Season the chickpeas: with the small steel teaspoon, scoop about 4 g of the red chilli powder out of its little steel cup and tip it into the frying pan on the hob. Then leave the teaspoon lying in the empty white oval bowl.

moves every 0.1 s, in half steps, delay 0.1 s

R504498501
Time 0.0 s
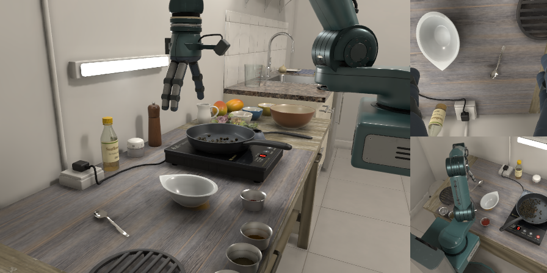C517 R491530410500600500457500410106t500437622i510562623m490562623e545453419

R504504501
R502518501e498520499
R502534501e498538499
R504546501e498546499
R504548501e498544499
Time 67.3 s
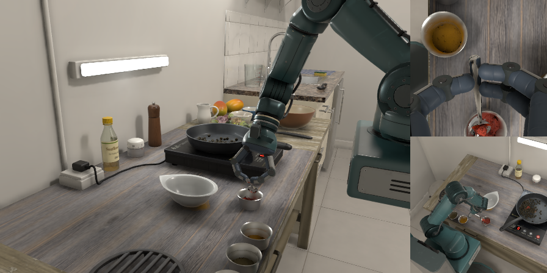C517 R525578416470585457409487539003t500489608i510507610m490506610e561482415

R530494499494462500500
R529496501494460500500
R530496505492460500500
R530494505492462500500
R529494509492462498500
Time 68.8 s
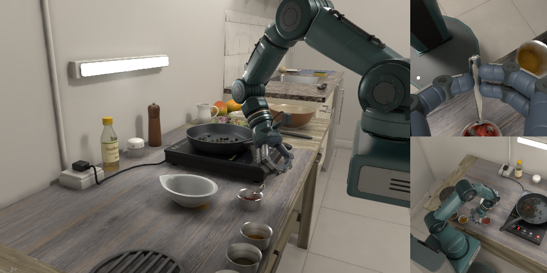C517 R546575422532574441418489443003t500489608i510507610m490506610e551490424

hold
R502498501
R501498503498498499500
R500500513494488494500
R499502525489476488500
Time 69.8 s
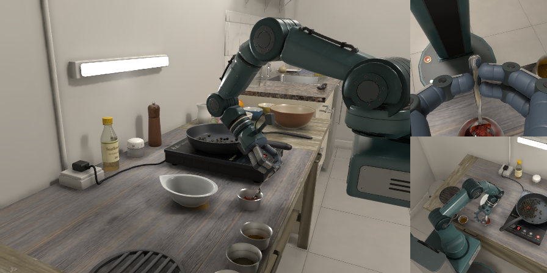C517 R544577430560559446437493422003t500489608i510507610m490506610e539501430

R497520518497476491500
R496514513498482499500
R493508510501488504500
R491504510502494507500
R489504509502498507500
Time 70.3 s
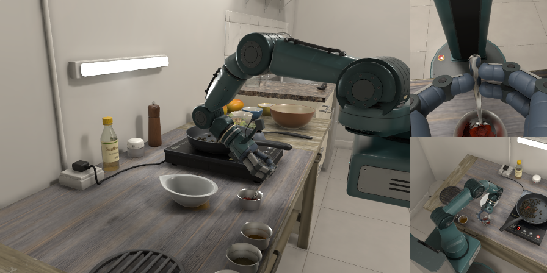C517 R543581434571555456452493413003t500489608i510507610m490506610e532509431

R489504509502500507500
R491504508504500508500
R499506504505502512500t500514491i500487491m500486490
R507510498507502519500
R519514493511500526500e534470477
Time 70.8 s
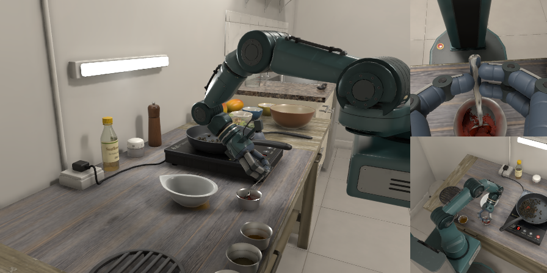C517 R540582435566562458452492413003t500489608i510507610m490506610e533507431

R526518491513500533500e549464469
R528520490514500538500
R528520492514500538500
R523520494512500535500
R520518496512500535500
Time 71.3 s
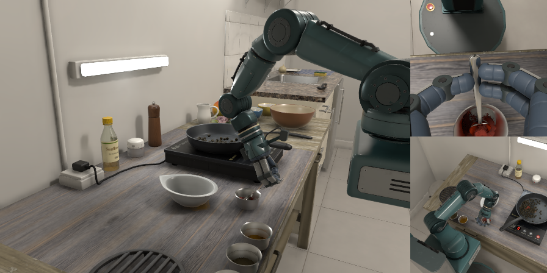C517 R545587433545582466455488411003t500489609i510507610m490506610e545498424

R516510495513500533500
R514502496512500529500
R513492498509500524500
R513484498507500517500
R509486499503500509500
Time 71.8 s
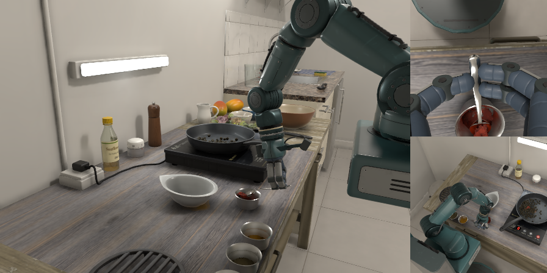C517 R549589432519595476459486410003t500489609i510506610m490506610e557489419

hold
Rt500512492i500490493m500489491
Rt500510494i500492495m500491493
Rt500507495i500495497m500494495
Rt500505497i500498499m500496497
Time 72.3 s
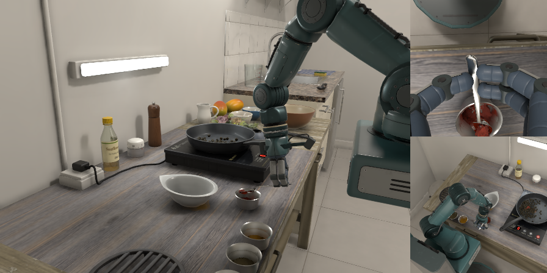C517 R550588432517596477459486410002t500488610i510505608m490505609e560487418

hold
Rt500504497i500498500m500497498
hold
R501498503503498499500
R502494501515494498500
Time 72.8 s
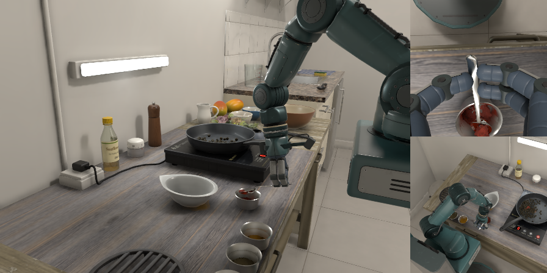C517 R550588432517596477459486410003t500488610i510505609m490505609e560487418

R502490501528490496500e497474463
R504488501535488494500e491472460
R503486503538488493500e495476455
R501484504538490493500e498482453
R500478508536492492500t500505496i500499499e498490458
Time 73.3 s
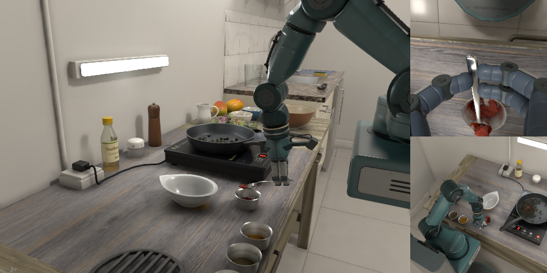C517 R550585432522597506468513406003t500488610i510505609m490505609e559481410

R497466518534494492500e499488464
R495456530532496491500e501482469
R493450544526500491500
R488448559519504493500
R486450573514506494500i500499500m500498499
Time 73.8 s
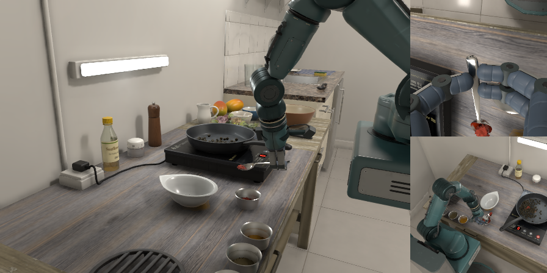C517 R549576439528591531473539412003t500488610i510505609m490505609e559477401

R485454581513508493500
R481458588507508490500
R478462592502508486500
R478468598501506484500
R478474600499504483500
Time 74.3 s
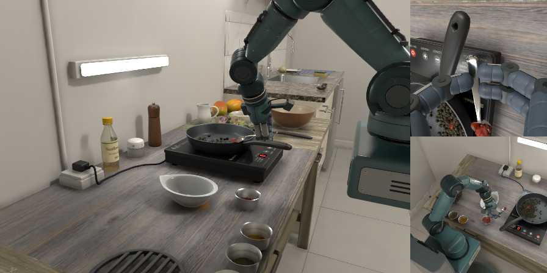C517 R544563463540584536472549418003t500488609i510506609m490505609e554478410

R479482600497502482500
R480486599495502482500e457542572
R481488595494500479500e456550574
R481488588494498477500t500506495
R480486580494494473500
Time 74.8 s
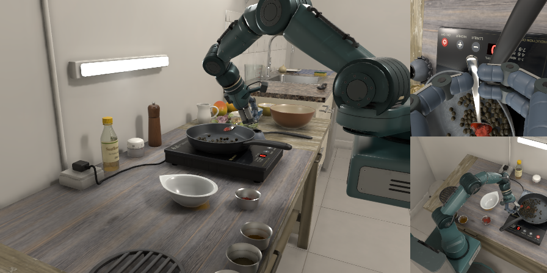C517 R538558488556577531479549416003t500488609i510506609m490506609e542488429

R480486571493490469500
R483488555495486467500
R483490541497484468500
R485490529499480468500
R485492527501478469500
